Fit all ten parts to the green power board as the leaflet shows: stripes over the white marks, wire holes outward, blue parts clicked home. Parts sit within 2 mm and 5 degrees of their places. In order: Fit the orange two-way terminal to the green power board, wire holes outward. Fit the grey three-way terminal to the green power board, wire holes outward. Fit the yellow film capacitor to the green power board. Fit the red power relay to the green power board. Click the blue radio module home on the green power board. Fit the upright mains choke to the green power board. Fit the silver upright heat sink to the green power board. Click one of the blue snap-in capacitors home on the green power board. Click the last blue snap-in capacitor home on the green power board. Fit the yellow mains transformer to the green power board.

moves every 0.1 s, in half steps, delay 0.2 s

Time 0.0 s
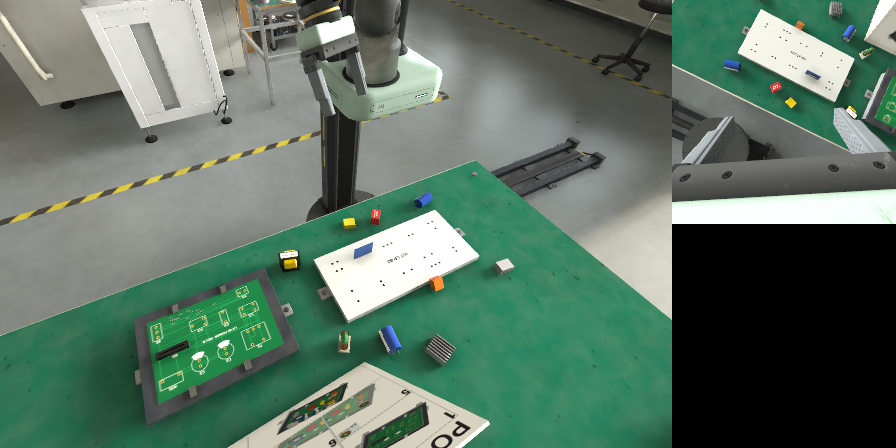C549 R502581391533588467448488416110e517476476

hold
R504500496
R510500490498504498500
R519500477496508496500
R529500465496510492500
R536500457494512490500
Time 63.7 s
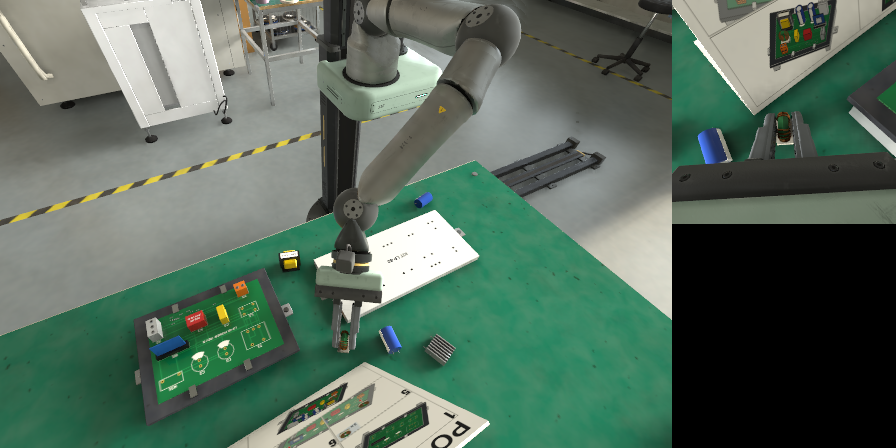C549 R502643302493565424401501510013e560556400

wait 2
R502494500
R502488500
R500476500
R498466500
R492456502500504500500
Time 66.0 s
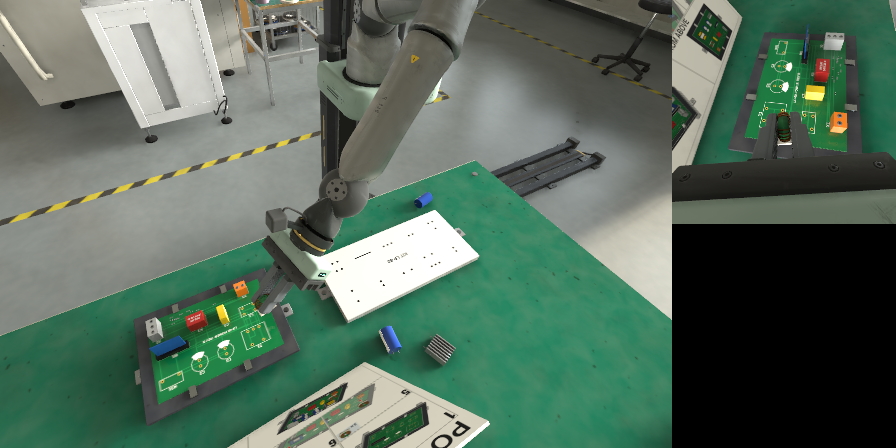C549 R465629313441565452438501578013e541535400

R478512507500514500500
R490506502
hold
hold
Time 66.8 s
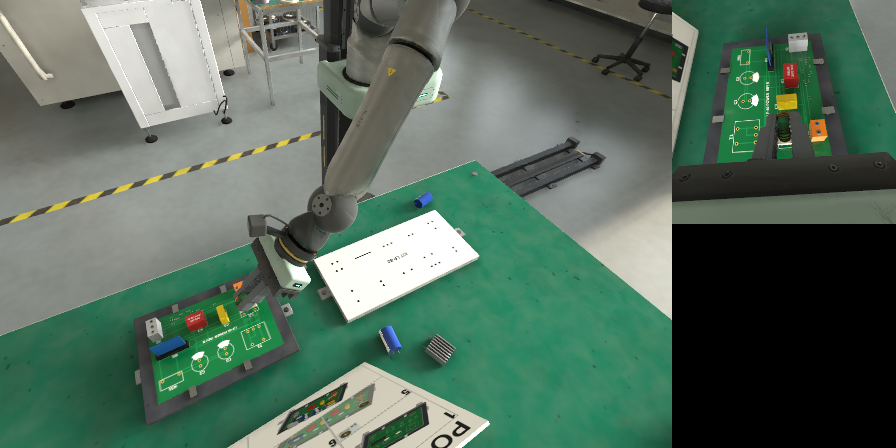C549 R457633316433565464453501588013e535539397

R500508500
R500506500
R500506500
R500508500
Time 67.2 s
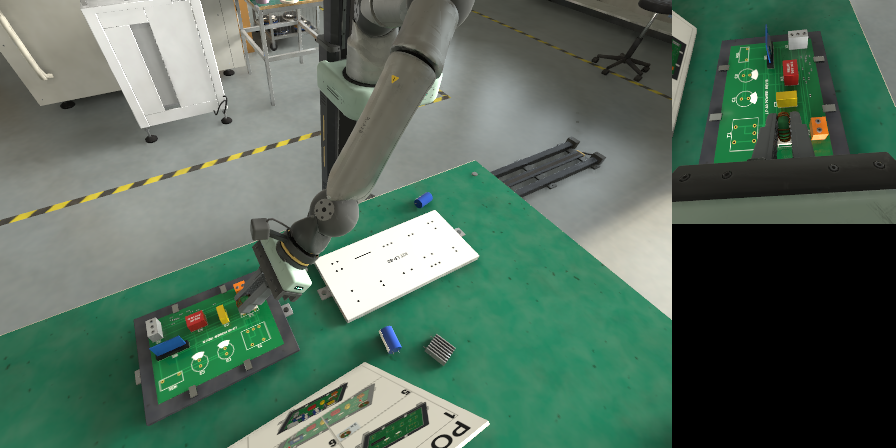C549 R457634316432564464453500588013e536541397

R500508500
R500506500
R500506500
R500506500
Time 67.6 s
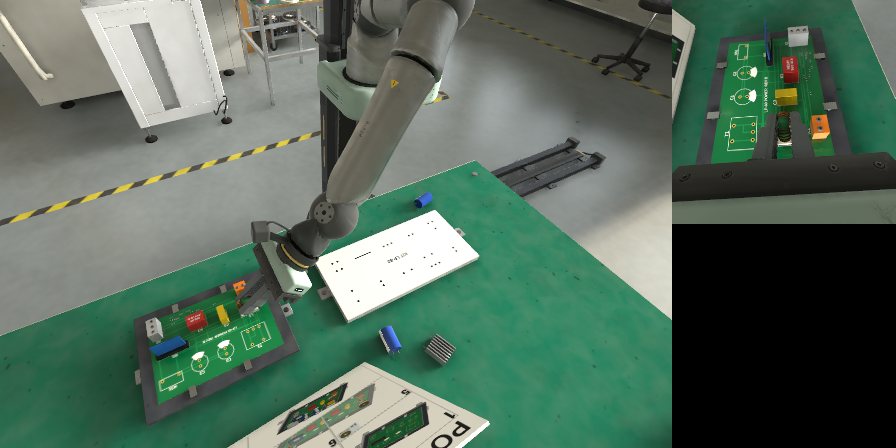C549 R457636316432564464453500588013e536542397

hold
hold
R500500500
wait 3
R500500500500500500510
R500500500500500500507
hold
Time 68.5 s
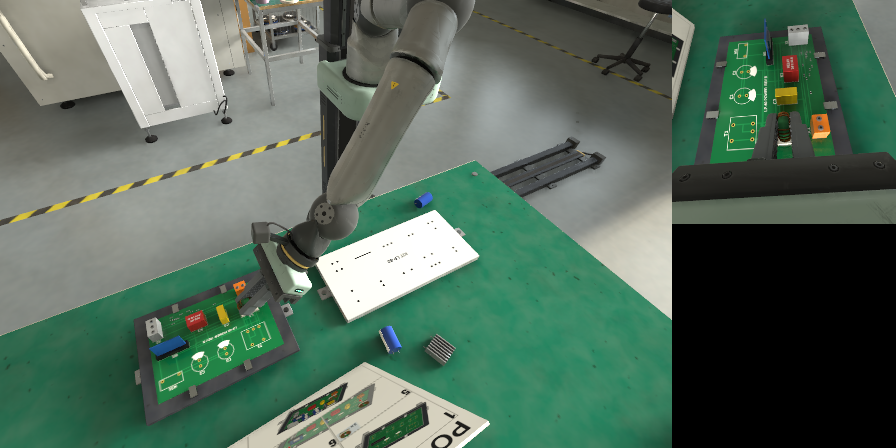C549 R457636316432564464453500588013e536542397

hold
hold
R500496500
R500490500
R500478500
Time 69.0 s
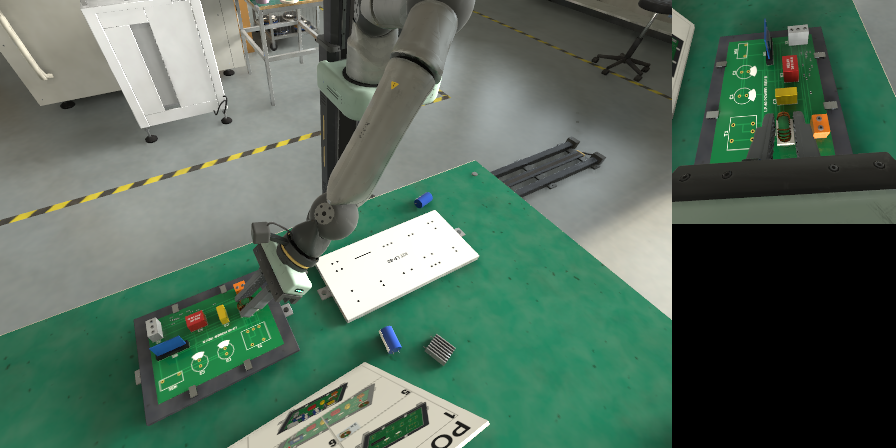C549 R457636316432564464453500588020e536542397

R500470500
R506462498500496500500
R516458497500490500500
R532464495502480500500
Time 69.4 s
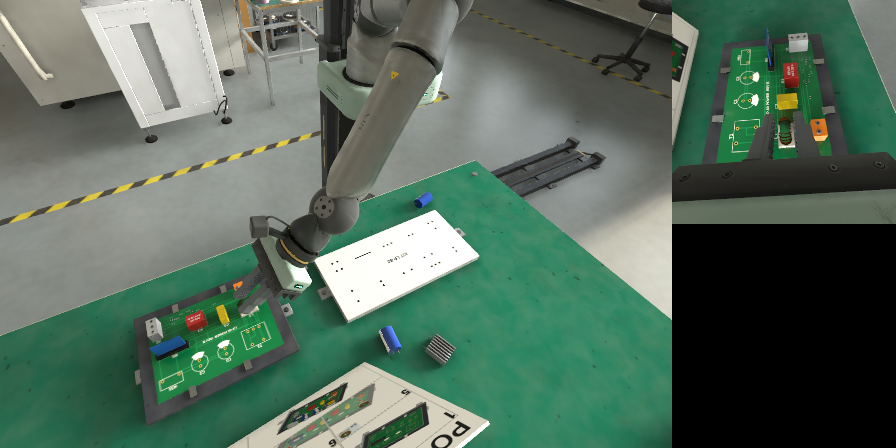C549 R457631316432564463453500588020e536537398

R546476492504470500500
R554488490504466500500
R556494490504464500500
R558500492504462500500
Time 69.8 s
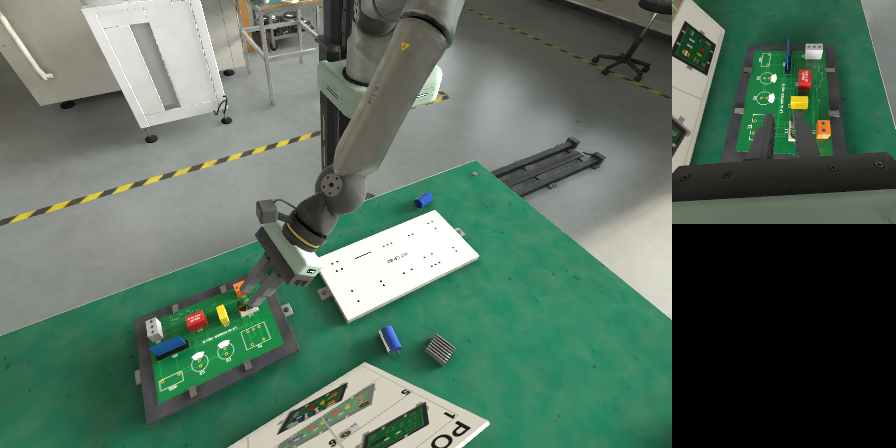C549 R464624315438565455441499580020e539531401

R558500492504462500503
R560500490504462500500
R558500490504462500505
R558502492504462500500
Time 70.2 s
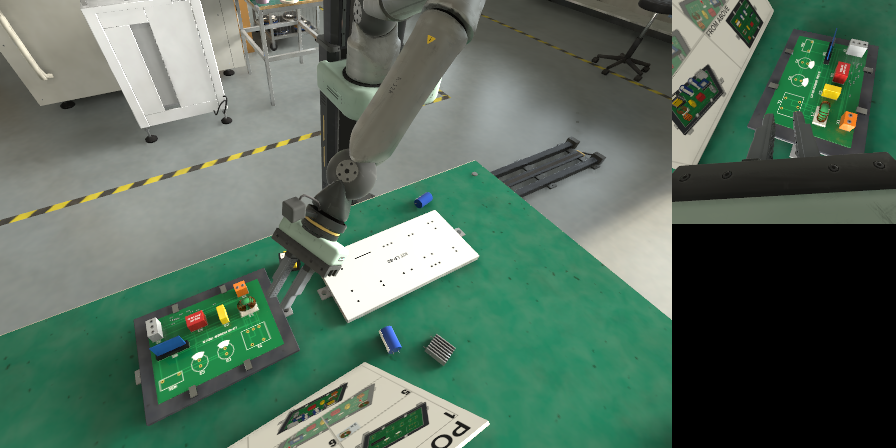C549 R476624313453566442420497560021e549531404

R558502492504464500504
R560500492504464500500
R560500492504462500503
R558500492504462498500
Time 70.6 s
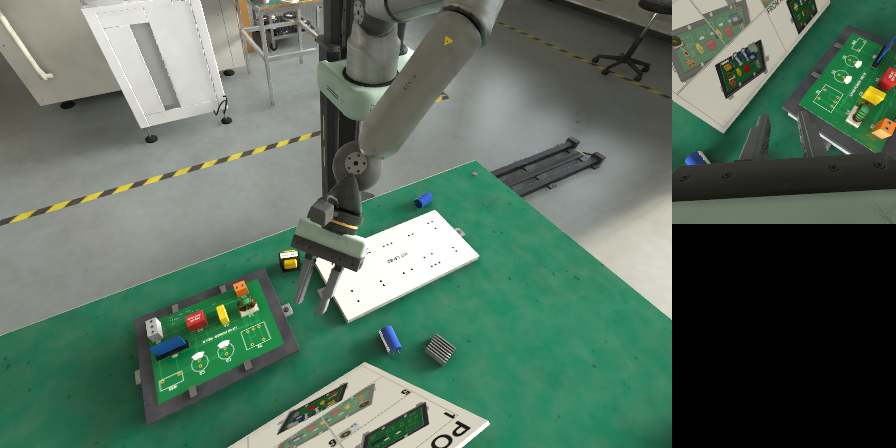C549 R489624311471568433407495535030e556533406

R558500492504462498504
R558500492504462500500
R558500492504462500504
R558500492504462500500
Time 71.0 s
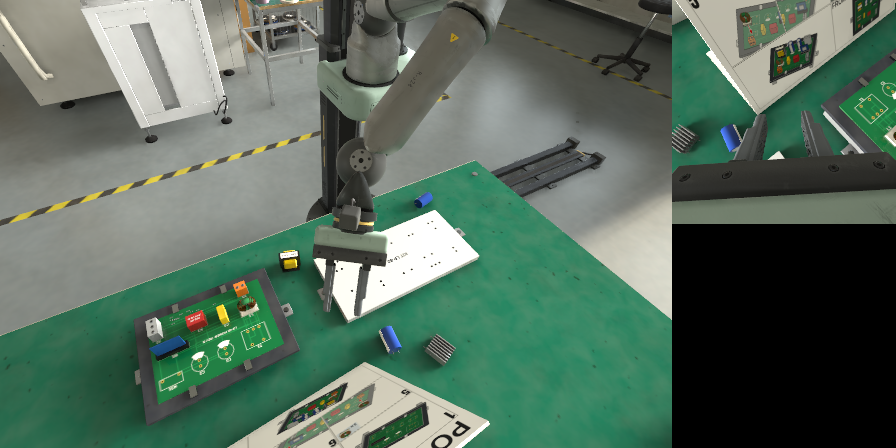C549 R502624309492571430400495507037e557532407

R558500492504462500500
R560504492504462498500
R560510494504462498500
R558520494504462500500
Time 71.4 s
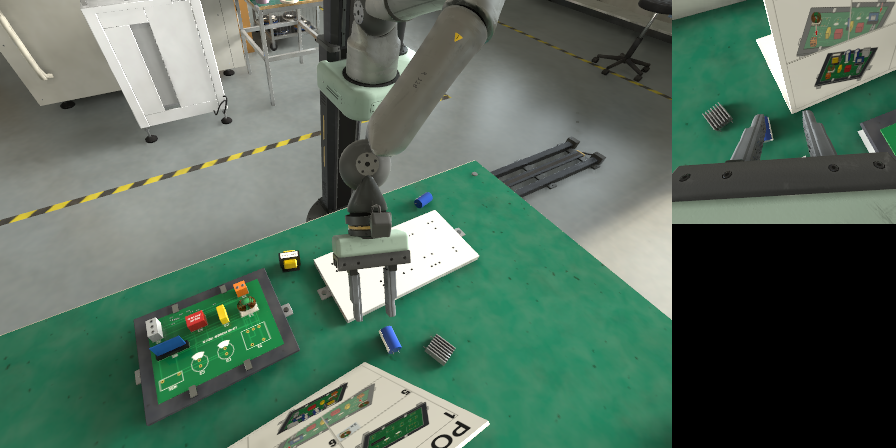C549 R515624307512573432403495478041e555532406

R558532494504464500503
R558542494504464498500
R558548494504462500500
R554544494504464500500
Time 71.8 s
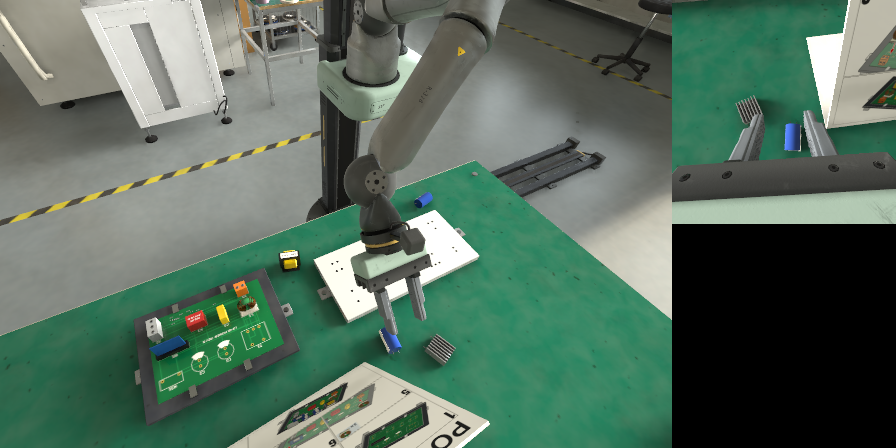C549 R528628305530575441413497451044e553536403

R552538494504466498500
R538526497504474500500
R524518499502484500500
R512508500
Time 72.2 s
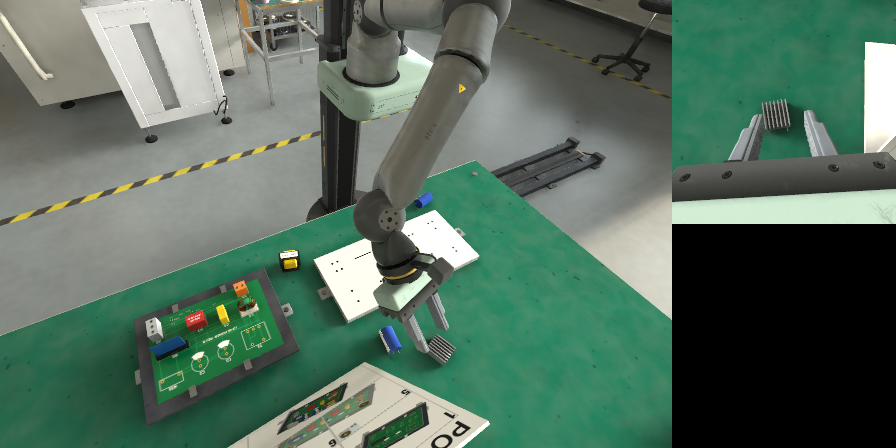C549 R541638303545576454429499429044e550546399

hold
R500500500500500500500
hold
hold
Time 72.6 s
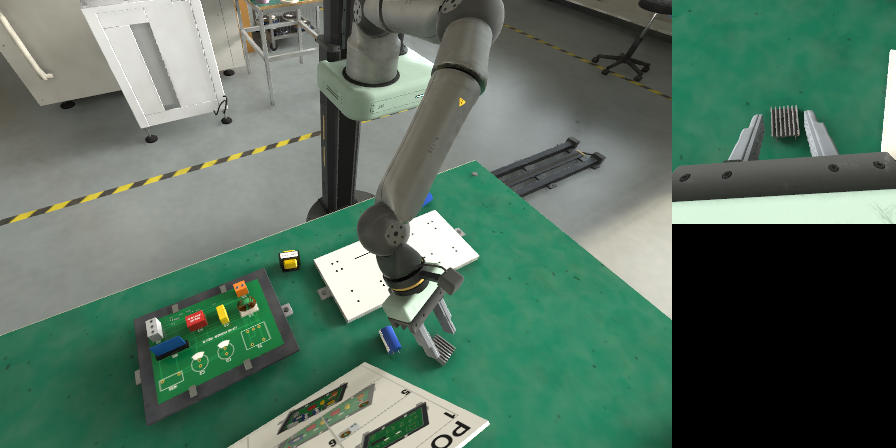C549 R544640303549577458435500424044e550549398

hold
R502502500
R502514500
R500526500
R498526498
R500516498
R500508500
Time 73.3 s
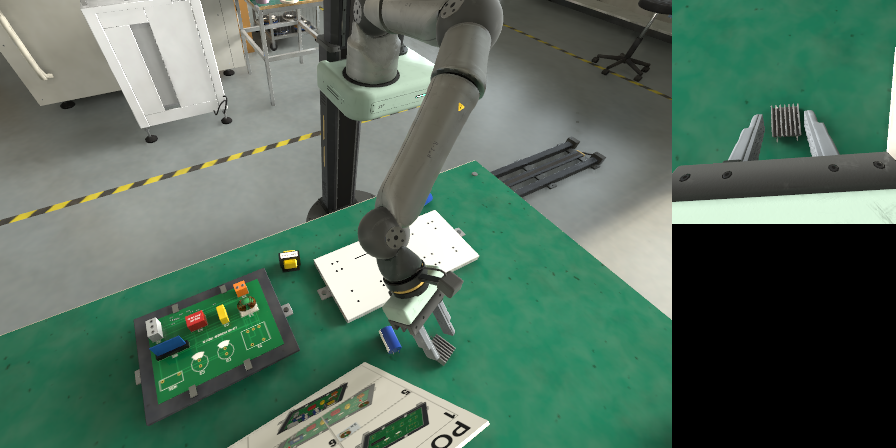C549 R544643303549577458435500424044e550551397

hold
hold
R500500500500500500460
R500500500500500500460
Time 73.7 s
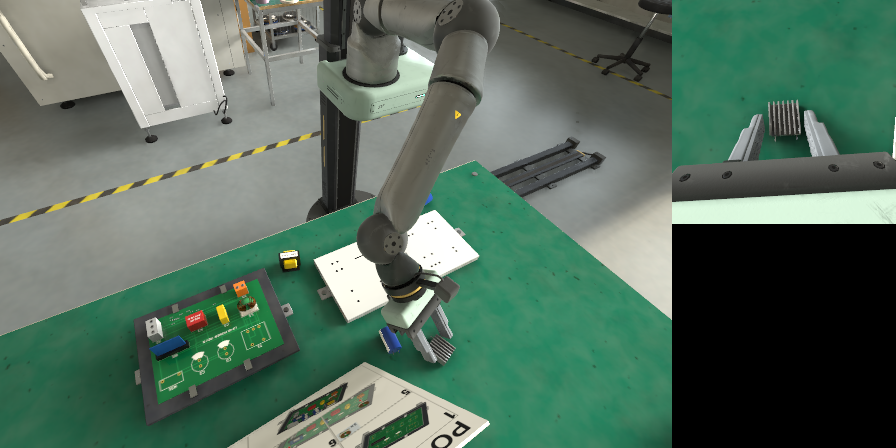C549 R544646303549577458435500424044e549553397

R500500500500500500464
hold
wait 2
R500494500
R500488500
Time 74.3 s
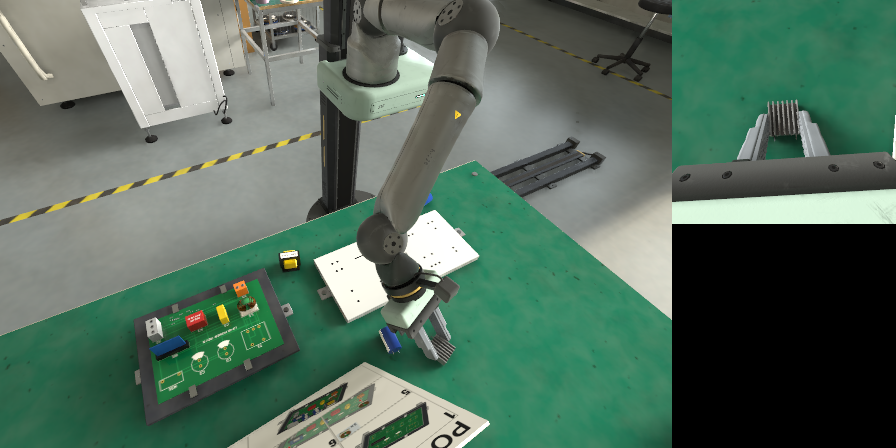C549 R544646303549577458435500424033e549553397

R500478500
R500470500500502500500
R502464504500506500500
R502464508500510500500
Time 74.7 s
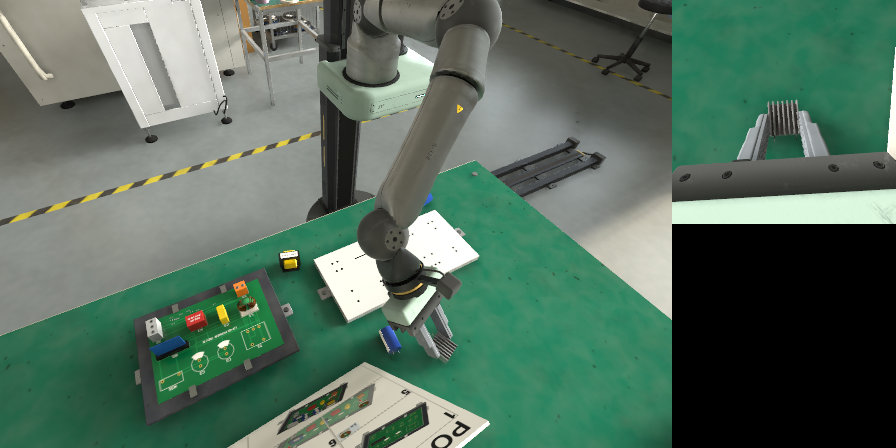C549 R544642303549576458435500424033e549551397

R505474516500520500500
R505486524502528500500
R509494528500534500500
R507498528500536500500
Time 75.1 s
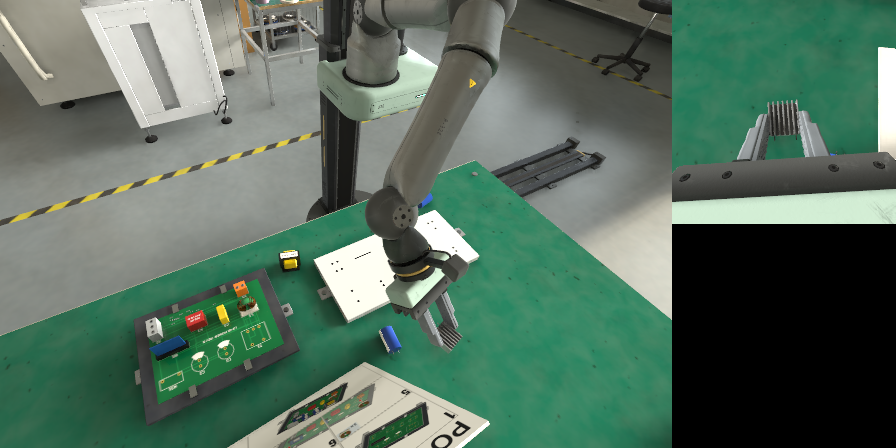C549 R545635307542577451424500435033e556541402

R507502530500536500500e547474534
R507502532500536500500e549478536
R507500530500538500500
R505500530500538500500
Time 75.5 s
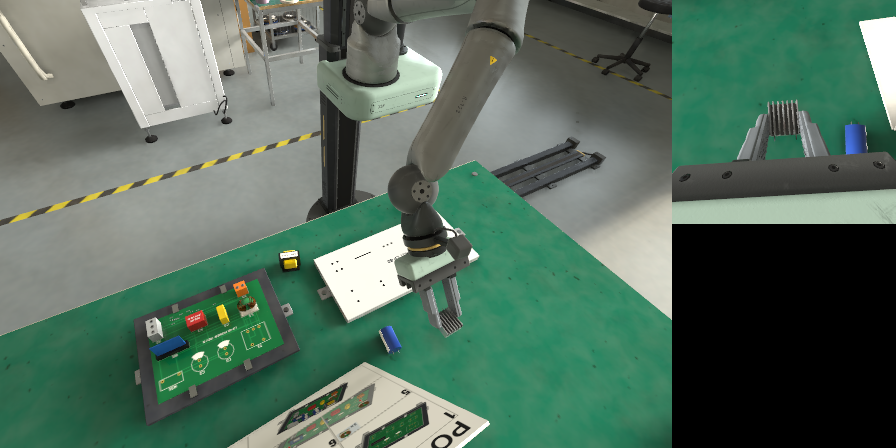C549 R546635312529576442411500455033e563536408

R507500530500536502500
R507500530502536502500
R507500530500538500500
R507500530500538500500
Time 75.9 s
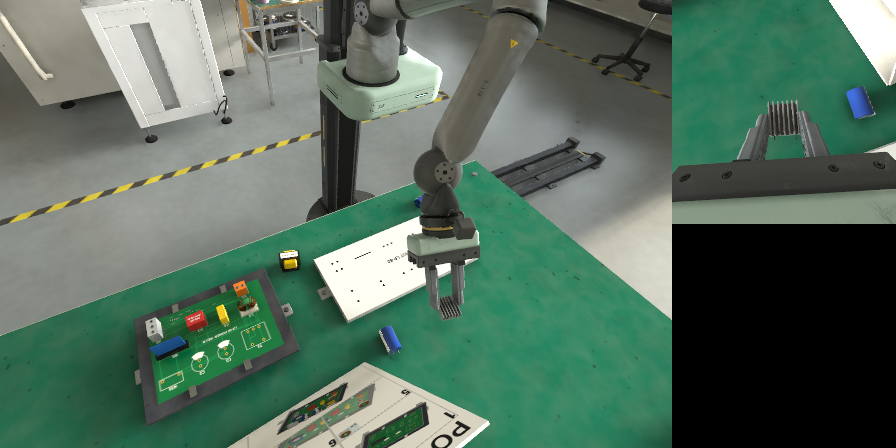C549 R548635319512576437402500482033e572532416

R507500532500536500500
R505500532500536500500
R507500532500536500500
R507500532500536502500
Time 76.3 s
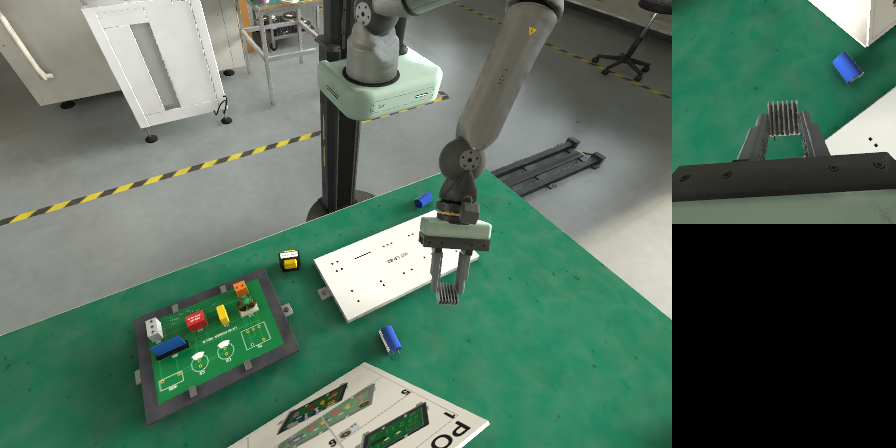C549 R549635326494576436401501510033e579529423

R507500530500538502500
R509500530500538500500
R507500532502536500500
R505500532502536500500
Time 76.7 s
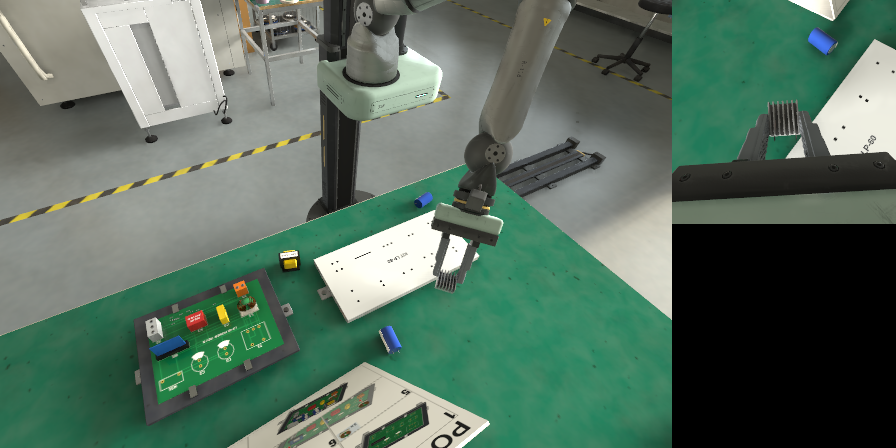C549 R551635333475576440408500538033e582526428

R505500532500536500500
R507500532500536500500
R509500532500538500500
R507500532500538500500
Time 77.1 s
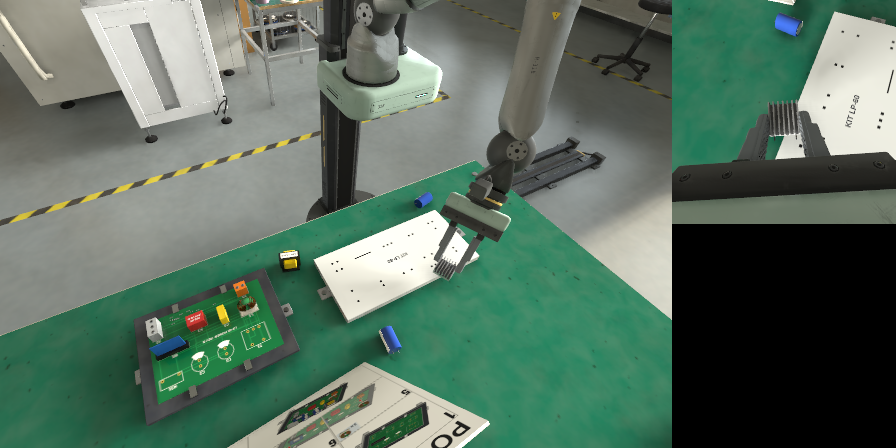C549 R552635340460576449421500562033e583523430

R509502532500536500500
R507500532500536500500
R507500532502536500500
R507500532502536500500
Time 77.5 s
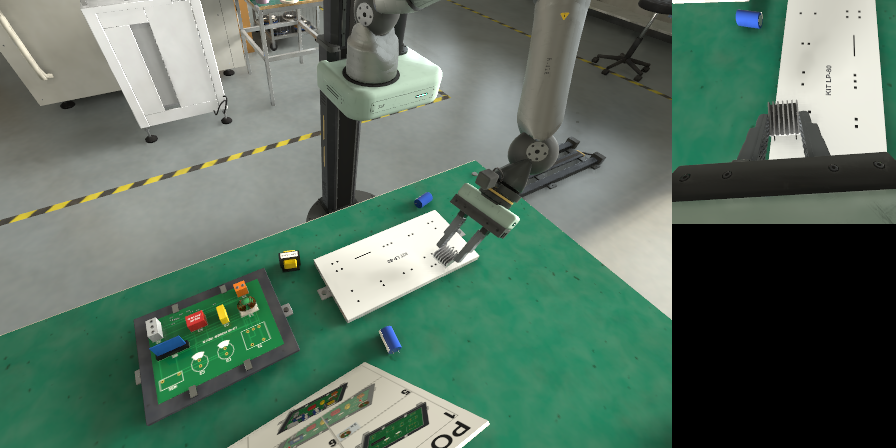C549 R554635347448576462442501582033e584524431

R505500532500538502500
R507500534500538502500
R509502534500536500500
R507502532500536500500
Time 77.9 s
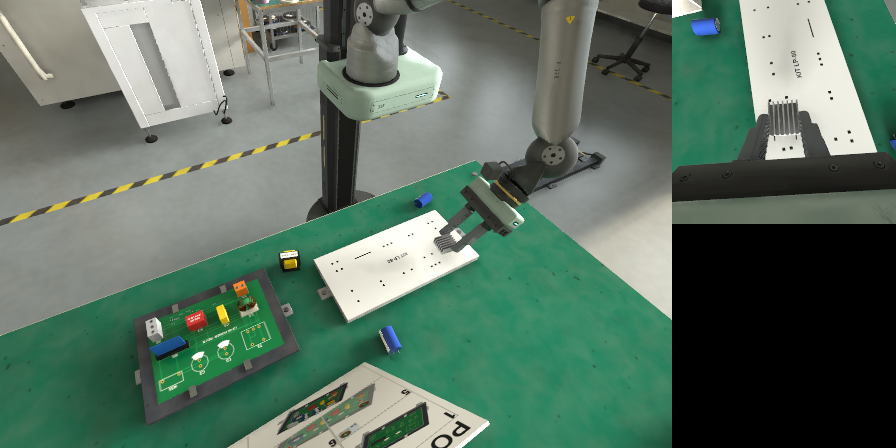C549 R556635354439576479468500595033e584526430

R507510530500534500500
R507518528500532500500
R505518522500524500500
R502512512500514500500
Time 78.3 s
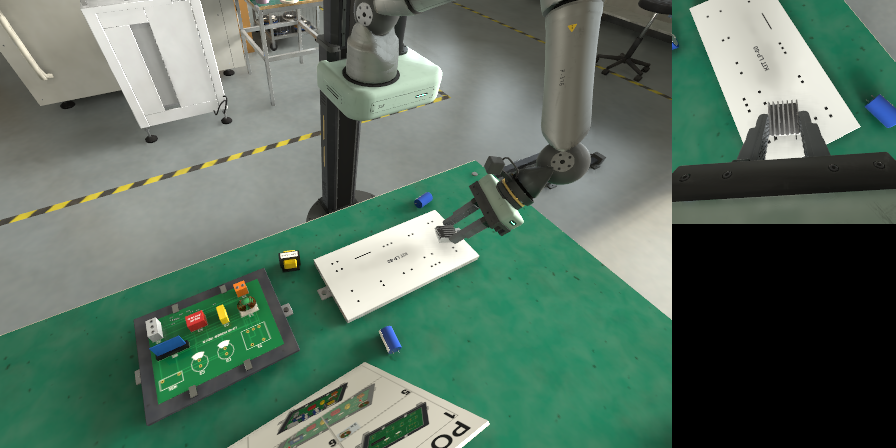C549 R558637361436576496494500600033e585529429

R500506506502508500500
hold
hold
hold
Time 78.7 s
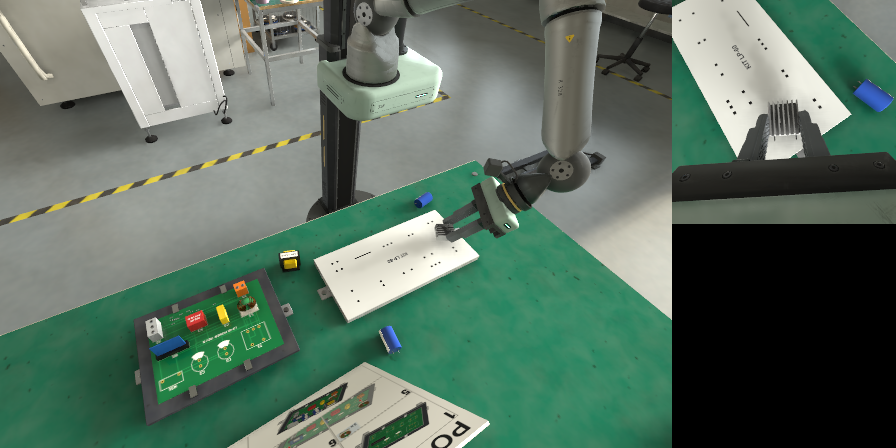C549 R558639364435576503504500600033e585532427

R500506500
R498514502500500498500
R498516502
R498514500
hold
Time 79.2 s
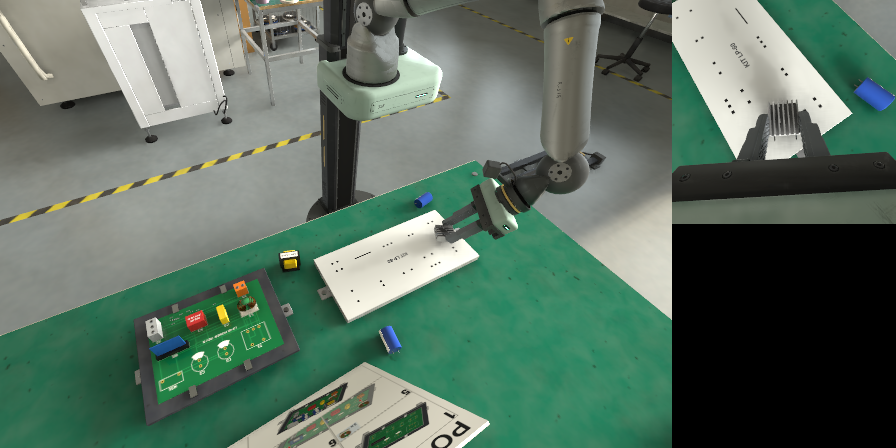C549 R558641364436577503504500600033e585532426

hold
R500502500500500500514
hold
R500502500
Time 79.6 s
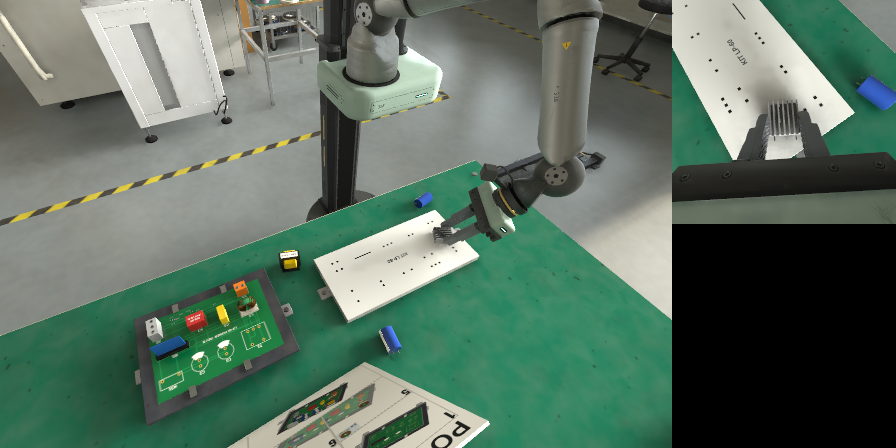C549 R558642364436577503504499600033e585533426

hold
hold
R500494500
R500486500
R500476500500500496500
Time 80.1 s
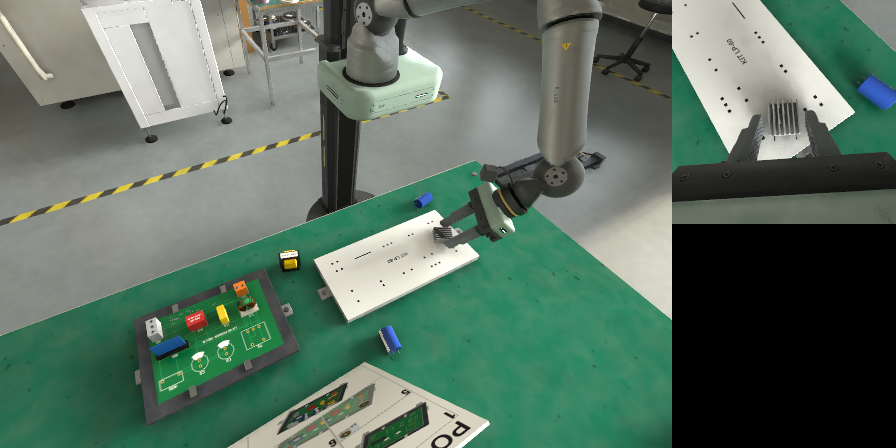C549 R558642364436577503504499600047e585534426

R500470500500500490500
R500468500497500480500
R500470500499500470500e456438506
R500480500499500464500
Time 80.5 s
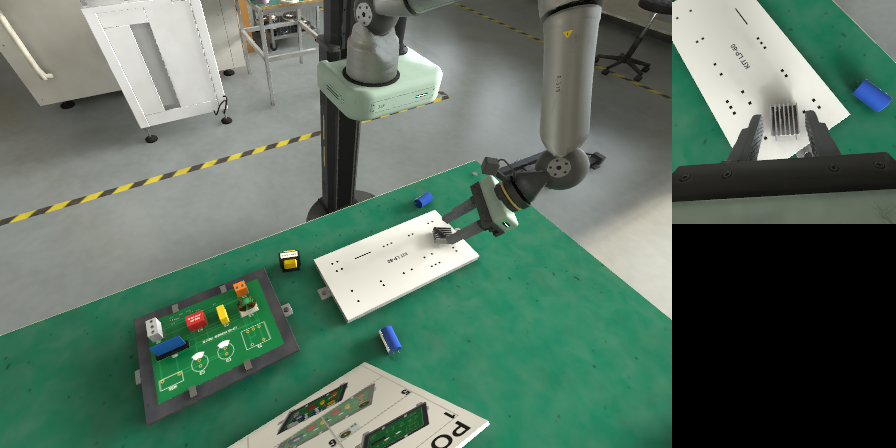C549 R558638364439579503504500600047e583529427

R502492500499500464500
R500498500499500464500
R500500500501500462500
R500500500501500462500
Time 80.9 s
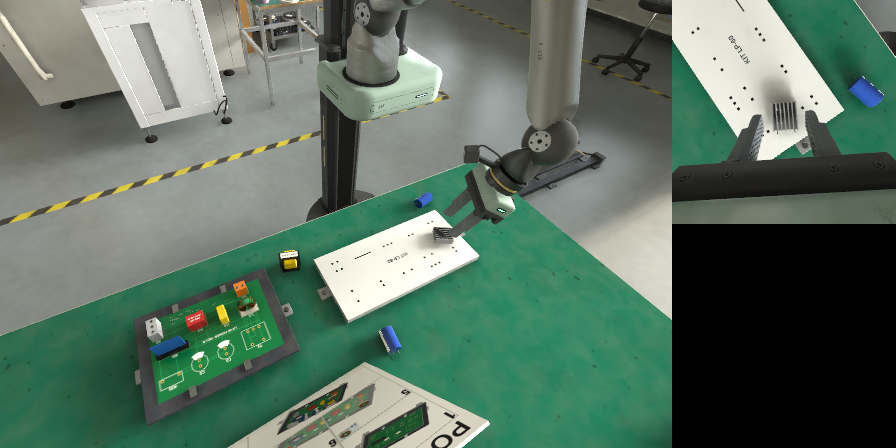C549 R558633364460592501504500600047e572516427

R502500500499500462500
R502500500499500462500
R500500500499500462500
R500500500501500462500
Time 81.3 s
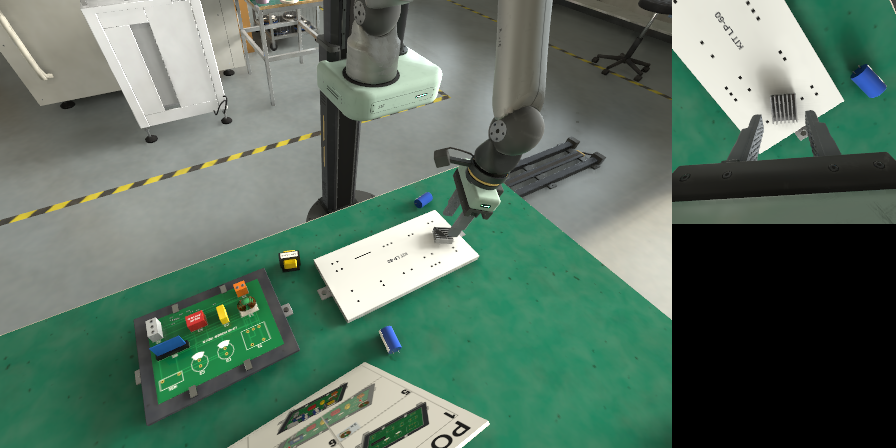C549 R558634364487599500504500600047e556508423

R502500500501500462497
R502500500499500462500
R500500500499500462500
R500500500501500462500
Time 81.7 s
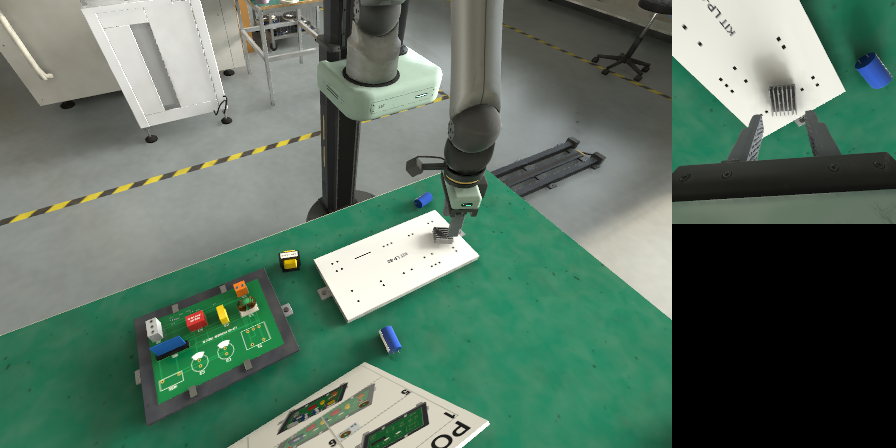C549 R559634364519598499504500600044e531505418

R500500500500500460500
R502500502498500460500
R500502502499500462500
R502508500501500464500e403552486
